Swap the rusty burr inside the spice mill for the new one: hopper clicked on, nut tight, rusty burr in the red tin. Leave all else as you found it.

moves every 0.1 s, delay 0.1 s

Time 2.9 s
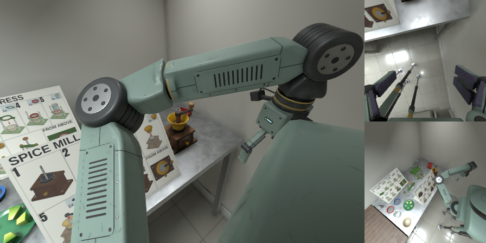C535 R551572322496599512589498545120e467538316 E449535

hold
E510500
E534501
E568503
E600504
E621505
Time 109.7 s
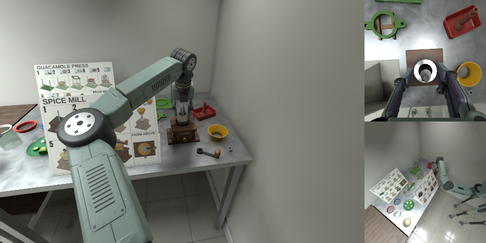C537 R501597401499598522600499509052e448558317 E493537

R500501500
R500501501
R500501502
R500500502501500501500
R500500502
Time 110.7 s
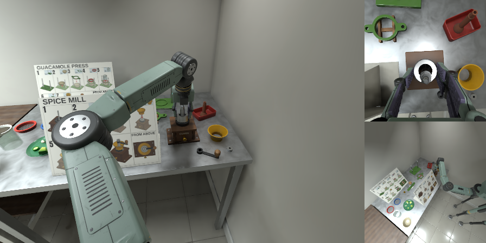C537 R501598401498596529600499509051e445559316 E493537

R500502496505500501500
R500503497503500501500
R499503497501500500500
hold
R499500498
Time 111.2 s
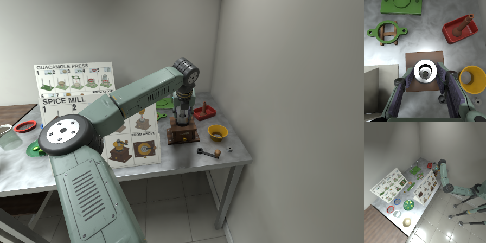C537 R501600400497592538600500508051e441559313 E493537

hold
hold
R500502499
R500505499
R500506500
R500505500
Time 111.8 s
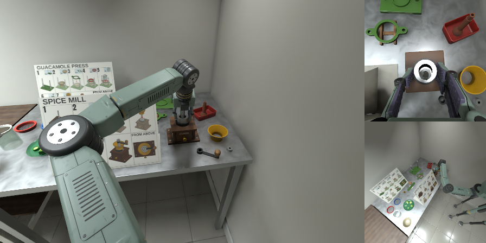C537 R501601400497593538600500508051e441560313 E493537

hold
R500505500499500500518
hold
hold
hold
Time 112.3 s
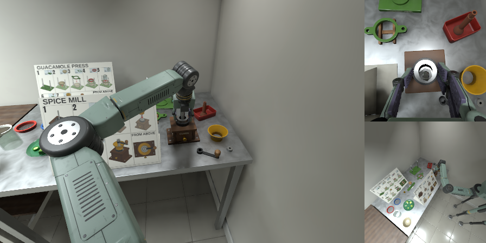C537 R501602400497593537600500508060e441560313 E493537

hold
hold
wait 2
R500491499
R501481497
R504470493501501500500
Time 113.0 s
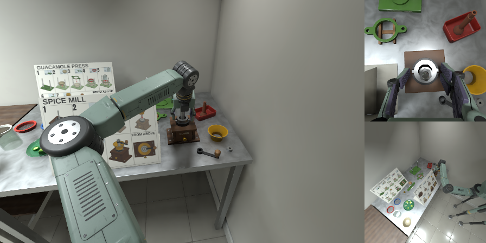C537 R501601400497593537600500508070e441560313 E493537

R508465490502503500540
R516465489504505499540
R524471488504506499540
R533479488505507499539
R540489488506508499500
